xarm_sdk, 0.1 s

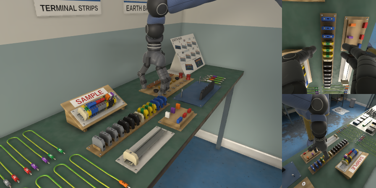R 711 -354 128, -1 0 -100, -100 -4 1, 79, tips 0 -52 177, 15 50 178, -15 50 178. Camera 203 308 473, 60 -68 -41, -75 -66 1
arm.set_servo_cartesian([710.9, -353.7, 128.2, 179.6, 0.0, -87.5])
arm.set_gripper_position(443)
arm.move_thumb(0.0, -51.7, 176.5)
arm.move_index(15.2, 50.1, 178.2)
arm.move_middle(-15.2, 50.1, 178.2)

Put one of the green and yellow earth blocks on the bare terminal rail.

arm.set_servo_cartesian([712.2, -354.0, 111.4, 179.6, 0.1, -78.5])
arm.set_gripper_position(445)
arm.move_thumb(0.0, -52.4, 176.5)
arm.move_index(15.2, 50.9, 177.7)
arm.move_middle(-15.2, 50.9, 177.7)
